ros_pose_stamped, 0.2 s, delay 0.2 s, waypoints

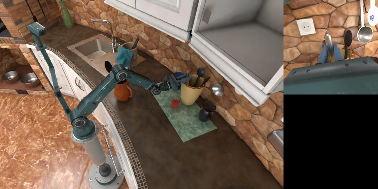R 687 -208 247, 88 -37 31, -40 -92 3, 20. Camera -35 -649 921, 42 54 -73, 79 -62 0
pose: {position: {x: 0.6867, y: -0.2084, z: 0.2473}, orientation: {x: 0.580, y: -0.108, z: 0.789, w: 0.174}}
gripper: {position: 0.0196}

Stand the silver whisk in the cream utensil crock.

pose: {position: {x: 0.6814, y: -0.1950, z: 0.2371}, orientation: {x: 0.548, y: -0.089, z: 0.808, w: 0.198}}
gripper: {position: 0.0000}
